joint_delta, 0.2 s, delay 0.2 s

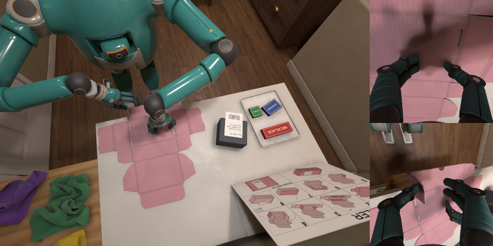R joints 88 55 -70 131 80 -64 6, 338 -7 74, -3 43 -90, 4 90 43, 48, tips 0 -34 146, 12 32 146, -12 32 146. L joints 91 53 -76 105 82 -81 -18, 467 117 19, 1 -1 -100, 1 100 -1, 48, tips 0 33 145, 12 -32 147, -12 -32 147. Torso joints 433. Base. Camera 736 159 751, -35 8 -93, 24 97 0

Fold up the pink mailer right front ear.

R505555503523535514471501t500500500i500500500m500500500 L497502500499497506496501t500500500i500500500m500500500 T499
